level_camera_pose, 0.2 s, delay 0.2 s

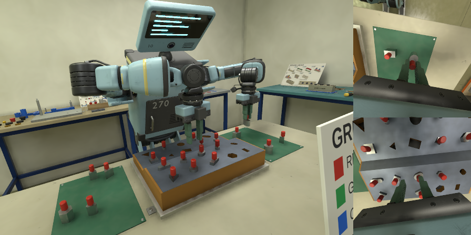R 43 246 553, 0 100 0, 82 0 58, 34. L 340 283 862, 0 100 0, 91 0 40, 15. Base. Camera 378, -2 29 96, 100 7 0
R511561388500600500582500558034 L585571465500600500591500540015 B500500500

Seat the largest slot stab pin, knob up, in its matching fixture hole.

R486563388500600500589500545034 L570562459501600500575499566011
